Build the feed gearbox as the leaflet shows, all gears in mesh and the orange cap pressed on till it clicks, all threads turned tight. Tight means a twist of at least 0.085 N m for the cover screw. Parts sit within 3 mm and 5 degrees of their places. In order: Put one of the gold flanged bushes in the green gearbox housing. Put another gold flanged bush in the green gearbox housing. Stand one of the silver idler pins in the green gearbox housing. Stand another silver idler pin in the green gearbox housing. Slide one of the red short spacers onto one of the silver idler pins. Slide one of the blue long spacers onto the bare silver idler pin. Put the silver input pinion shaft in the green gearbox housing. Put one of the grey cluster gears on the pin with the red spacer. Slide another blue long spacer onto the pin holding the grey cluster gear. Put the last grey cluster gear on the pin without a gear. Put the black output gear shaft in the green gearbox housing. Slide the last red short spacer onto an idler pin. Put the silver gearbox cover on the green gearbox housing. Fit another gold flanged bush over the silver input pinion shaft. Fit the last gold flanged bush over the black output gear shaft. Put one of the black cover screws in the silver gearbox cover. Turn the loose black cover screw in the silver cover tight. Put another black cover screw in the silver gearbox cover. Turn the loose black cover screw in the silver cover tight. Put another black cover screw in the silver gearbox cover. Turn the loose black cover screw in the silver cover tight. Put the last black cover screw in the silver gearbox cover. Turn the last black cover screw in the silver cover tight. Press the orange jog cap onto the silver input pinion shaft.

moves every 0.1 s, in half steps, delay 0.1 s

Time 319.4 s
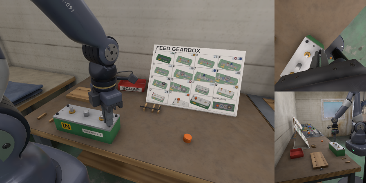C529 R479578339500600500563500422008e451449301

R500516500
hold
hold
R500504500503546501500
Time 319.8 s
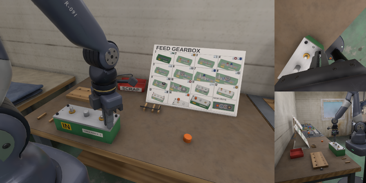C529 R479581339500600500563499422008e452450303

R500504500503592501500
R500504500500608500500
R500504500498610501500
R500504500501612502500
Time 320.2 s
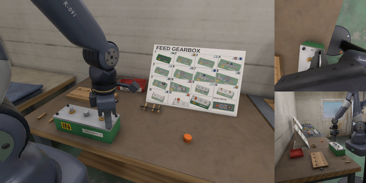C529 R479581339500600500514500401008e452450303

R500504500501612502500
R499504498500610500500
R499504498500608500500
R499504498501610502500
